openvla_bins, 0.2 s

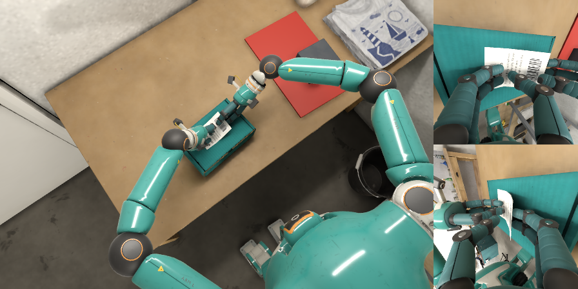R 19 -80 1044, -62 66 43, 44 -17 88, 19, tips 0 -19 145, 12 18 147, -12 17 147. L -29 -30 1053, 34 -10 93, 66 -68 -31, 6, tips 0 12 145, 12 -12 147, -12 -10 146. Base. Camera 1112, 0 -25 -97

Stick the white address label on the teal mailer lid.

138 120 131 128 128 128 40 128 128 128 128 128 128 128 128 128 128 128 128 128 128 128 52 128 128 128 128 128 128 128 127 128 128 128 128
